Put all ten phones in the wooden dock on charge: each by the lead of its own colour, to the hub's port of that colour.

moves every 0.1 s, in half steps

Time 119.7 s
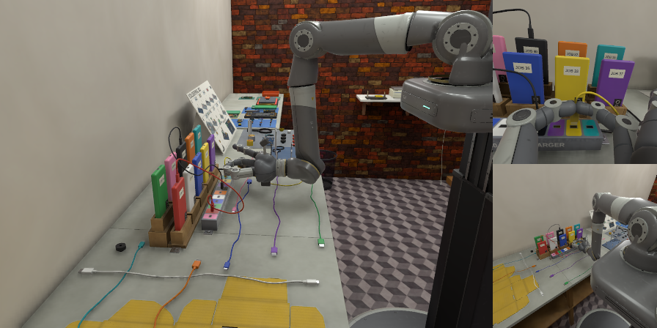C520 R479611550402503518518497598000t500490658i530626655m500510660r470626656e544510539

R496510500
R496508500500502500500
R500510500
R502510499
R504510498
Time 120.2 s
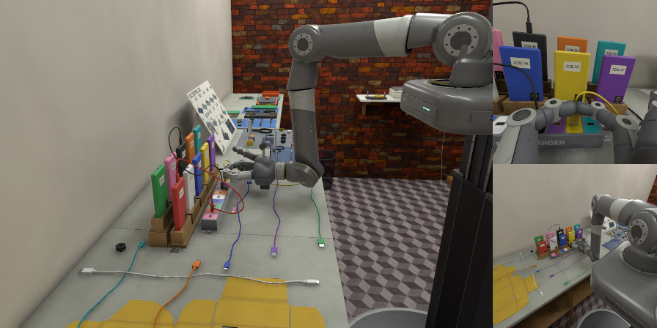C520 R478613550402503519519497598000t500490658i530626655m500510660r470626656e544512539

R506512499r500501499
R504516500
R504518500
R504522500
R503518501
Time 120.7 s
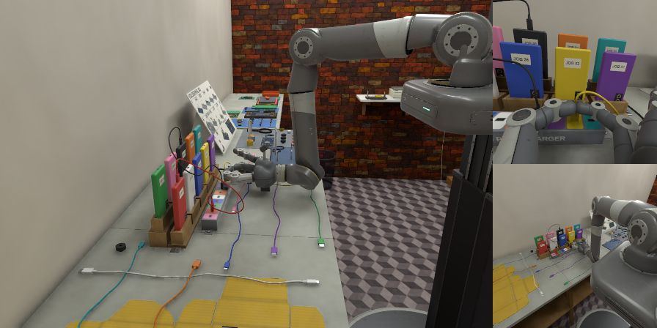C520 R478615550402503519519497598000t500490658i530626655m500510660r470626656e544515539

R502524499
R498502501500500500500
R500502500499500498500
hold
hold
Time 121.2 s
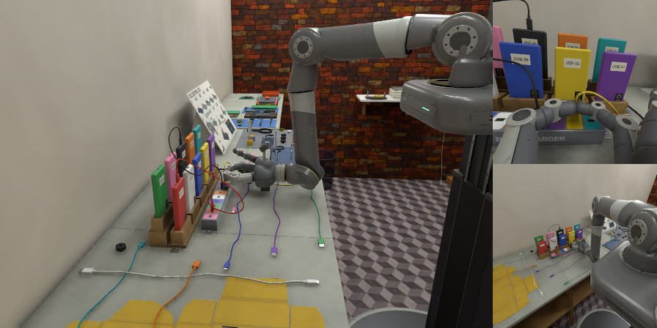C520 R478615550402503519519497598000t500490658i530626655m500510660r470626656e544514539

hold
hold
Rt500502498i500498501m500494497r500499501
R502502499499500498500t500489501m500507500
Rt500488501i500499501m500509500
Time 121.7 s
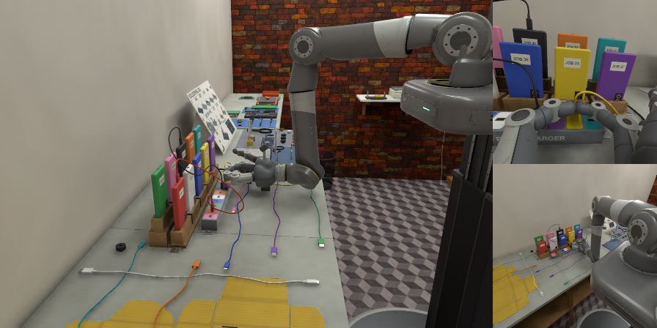C520 R478615550402504519519497598002t500487658i530624657m500512660r470626656e544514539

R502502499t500487501m500510500r500499501
Rt500495500m500504500
Rt500500499
Rt500503499m500498500
hold
R502498499
R508496499
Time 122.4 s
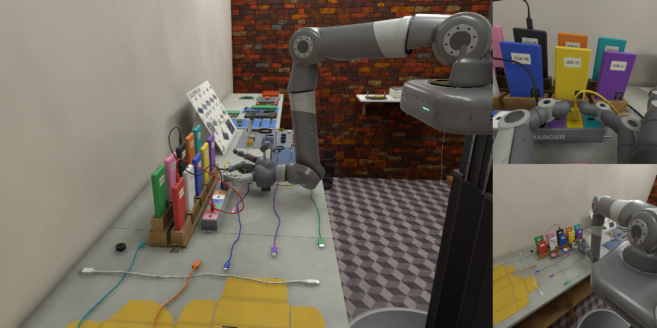C520 R479615550402504519519497598013t500481657i530625657m500517660r470625657e544514539

R516494497
R531490495
R545484494499496498500
R559482496501488493500e505468511
R567484504504478485500
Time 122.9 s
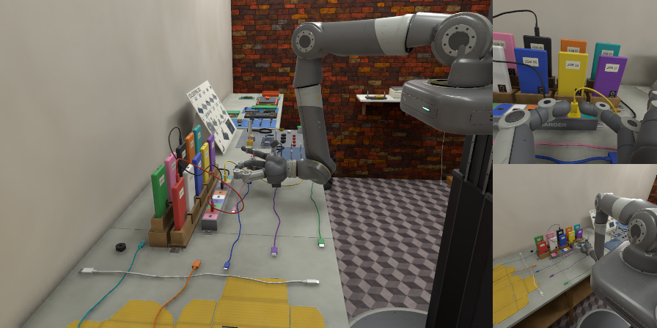C520 R489612549401507516515496599012t500481658i530625657m500517660r470625657e546509543

R568488510508468477500
R569494518509458470500
R569498523513452464500e474458455
R566498526516450462500e471472447
R563498525520450465500e475486452
